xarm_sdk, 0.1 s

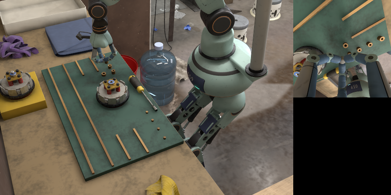R 441 -133 111, 0 0 -100, -88 -48 0, 9, tips 0 -12 132, 12 6 133, -10 6 132. Base. Camera 785 989 940, -33 -67 -67, -90 44 0
arm.set_servo_cartesian([441.2, -133.4, 110.6, -180.0, -0.3, -61.4])
arm.set_gripper_position(55)
arm.move_thumb(0.0, -12.3, 131.9)
arm.move_index(12.3, 6.3, 132.8)
arm.move_middle(-10.1, 5.6, 132.1)
base.move(0.0, 0.0, 0.0)

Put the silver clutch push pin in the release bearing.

arm.set_servo_cartesian([446.5, -96.0, 126.8, -180.1, -0.2, -61.4])
arm.set_gripper_position(0)
arm.move_thumb(0.0, -8.3, 129.6)
arm.move_index(3.7, 2.2, 126.5)
arm.move_middle(-4.6, 3.2, 128.8)
